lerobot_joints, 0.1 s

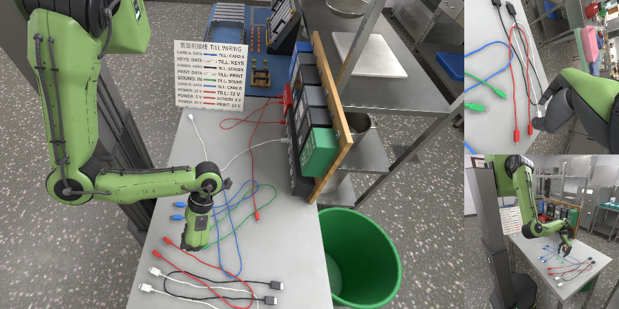R joints -18 31 106 -108 71, 226 -398 937, -50 8 -86, 20 -96 -20, 16, tips 15 25 124, 15 68 125, 7 44 74, -10 41 66. Torso joints 920. Base. Camera 331 -623 1628, 3 61 -79, 100 -2 2
{"j1.pos": -17.7, "j2.pos": 30.9, "j3.pos": 106.4, "j4.pos": -107.6, "j5.pos": 70.7, "grip.pos": 16, "thumb_x.pos": 15.0, "thumb_y.pos": 25.3, "thumb_z.pos": 123.9, "index_x.pos": 15.4, "index_y.pos": 68.2, "index_z.pos": 125.1, "middle_x.pos": 6.6, "middle_y.pos": 43.6, "middle_z.pos": 74.3, "ring_x.pos": -9.8, "ring_y.pos": 40.5, "ring_z.pos": 66.2, "t1.pos": 920.0, "forward.pos": 0.0, "left.pos": 0.0, "turn_left.pos": 0.0}

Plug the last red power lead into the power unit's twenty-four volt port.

{"j1.pos": -17.8, "j2.pos": 30.2, "j3.pos": 98.5, "j4.pos": -110.0, "j5.pos": 79.7, "grip.pos": 16, "thumb_x.pos": 14.8, "thumb_y.pos": 25.3, "thumb_z.pos": 123.9, "index_x.pos": 15.3, "index_y.pos": 68.1, "index_z.pos": 125.0, "middle_x.pos": 6.6, "middle_y.pos": 43.7, "middle_z.pos": 74.5, "ring_x.pos": -9.8, "ring_y.pos": 40.5, "ring_z.pos": 66.3, "t1.pos": 919.9, "forward.pos": -0.2, "left.pos": 0.0, "turn_left.pos": 0.0}
